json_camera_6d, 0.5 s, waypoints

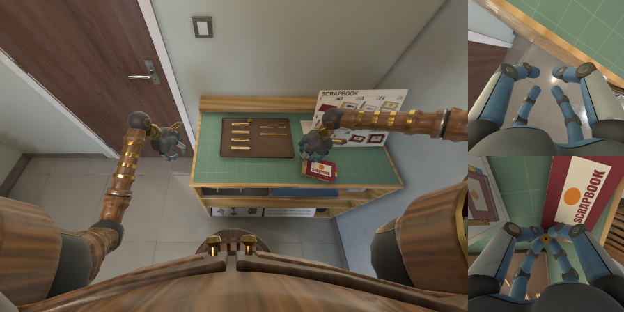R 376 -1 930, 0 50 87, -77 55 -32, 20, tips 0 -20 178, 19 0 178, 0 20 178, -20 0 178. L -296 -32 956, 24 35 90, 94 13 -31, 40, tips 0 30 179, 30 0 179, 0 -29 179, -30 0 179. Base. Camera 848, 0 -50 -87
{"right": {"position": [0.376, -0.001, 0.930], "rotation": [0.632, 0.674, -0.382, -0.775, 0.548, -0.315], "gripper": 0.020, "thumb": [0.000, -0.020, 0.178], "index": [0.019, 0.000, 0.178], "middle": [0.000, 0.020, 0.178], "ring": [-0.020, 0.000, 0.178]}, "left": {"position": [-0.296, -0.032, 0.956], "rotation": [0.227, -0.927, 0.298, 0.943, 0.133, -0.307], "gripper": 0.040, "thumb": [0.000, 0.030, 0.179], "index": [0.030, 0.000, 0.179], "middle": [0.000, -0.029, 0.179], "ring": [-0.030, 0.000, 0.179]}, "base": [0.000, 0.000, 0.000]}

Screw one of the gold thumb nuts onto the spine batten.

{"right": {"position": [0.376, 0.000, 0.929], "rotation": [-0.269, 0.837, -0.477, -0.963, -0.232, 0.136], "gripper": 0.006, "thumb": [0.000, -0.014, 0.175], "index": [0.011, 0.000, 0.174], "middle": [-0.002, 0.010, 0.173], "ring": [-0.010, 0.000, 0.172]}, "left": {"position": [-0.296, -0.032, 0.956], "rotation": [0.227, -0.928, 0.297, 0.942, 0.133, -0.307], "gripper": 0.040, "thumb": [0.000, 0.030, 0.179], "index": [0.030, 0.000, 0.179], "middle": [0.000, -0.030, 0.179], "ring": [-0.030, 0.000, 0.179]}, "base": [0.000, 0.000, 0.000]}
